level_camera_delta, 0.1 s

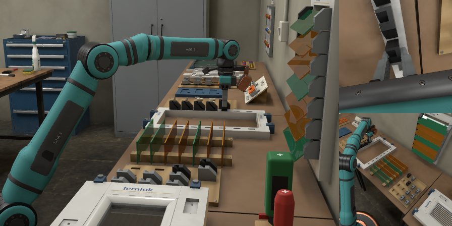R 227 420 1722, 0 100 0, 15 0 99, 21. Base. Camera 483, 0 26 97, 100 1 0

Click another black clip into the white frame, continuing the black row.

R499512500500500499479 B500500500
